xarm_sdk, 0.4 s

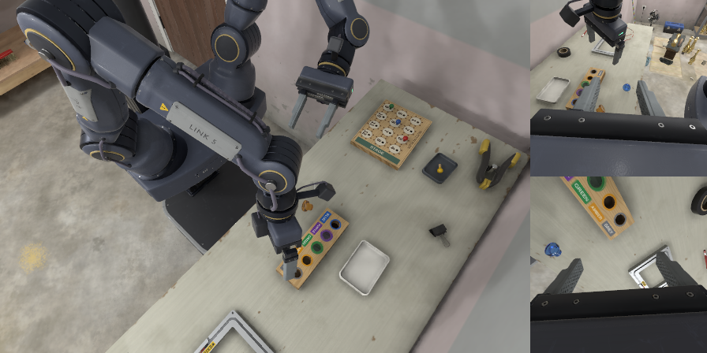R 508 -131 131, 19 -24 -95, 86 -42 28, 107. L 397 86 221, 24 -90 -36, -97 -25 -4, 53. Camera 626 -242 722, -37 32 -87, 73 68 -6
right.set_servo_cartesian([508.1, -130.8, 131.1, 163.4, 7.4, 61.7])
right.set_gripper_position(828)
left.set_servo_cartesian([397.1, 86.3, 220.8, -173.6, -69.0, -81.7])
left.set_gripper_position(407)

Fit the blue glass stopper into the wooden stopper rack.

right.set_servo_cartesian([459.9, -214.5, 164.0, 149.9, 0.1, 64.7])
right.set_gripper_position(850)
left.set_servo_cartesian([407.1, 13.5, 146.8, -175.8, -61.3, -88.0])
left.set_gripper_position(355)
